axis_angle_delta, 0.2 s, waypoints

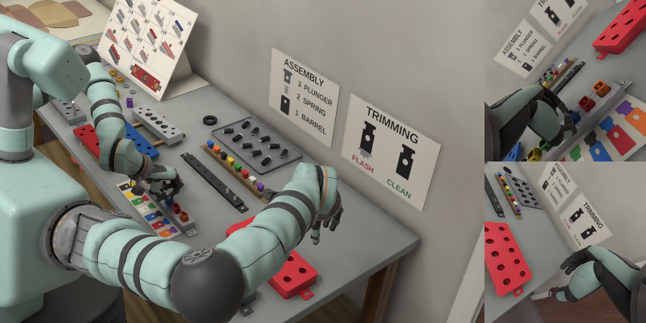R 452 -426 193, 0 0 -100, 99 17 0, 37, tips 13 14 105, 18 65 105, 3 64 106. L 420 0 37, 9 -2 -100, -98 17 -9, 0, tips 15 -29 90, 16 -47 92, 5 -36 55. Base. Camera -229 -843 934, 59 55 -60, 69 -72 3

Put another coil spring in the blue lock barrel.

right position: 0.0 0.0 0.0; gripper: 3.8; thumb: 0.0 0.0 0.0; index: 0.0 0.0 0.1; middle: 0.0 0.0 0.0
left position: 0.0 0.0 0.0; gripper: 0.4; thumb: 0.0 0.3 0.0; index: 0.0 -0.3 0.0; middle: 0.0 0.0 0.1
base: 0.0 0.0 0.0
